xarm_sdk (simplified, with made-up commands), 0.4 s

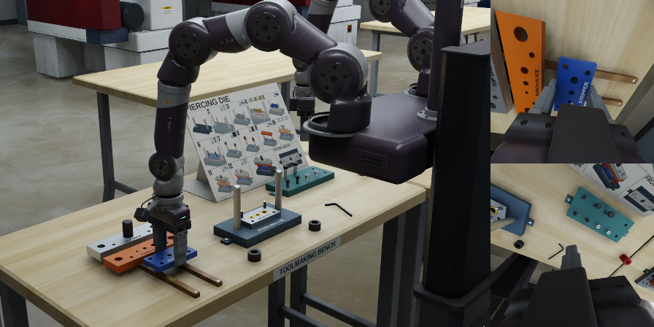R 453 -201 184, 0 0 -100, 62 -78 0, 0. L 386 361 42, 1 0 -100, -100 1 -1, 58. Base. Camera -681 1221 736, 66 -68 -33, -72 -69 0
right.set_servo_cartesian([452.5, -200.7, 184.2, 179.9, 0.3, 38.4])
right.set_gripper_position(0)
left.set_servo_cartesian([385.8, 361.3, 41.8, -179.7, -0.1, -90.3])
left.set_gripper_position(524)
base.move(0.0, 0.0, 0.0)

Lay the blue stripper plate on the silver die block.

right.set_servo_cartesian([451.6, -201.8, 184.3, 180.0, 0.2, 38.4])
left.set_servo_cartesian([350.6, 284.5, 72.0, -179.7, 0.0, -90.4])
left.set_gripper_position(432)
base.move(0.0, 0.1, 0.0)
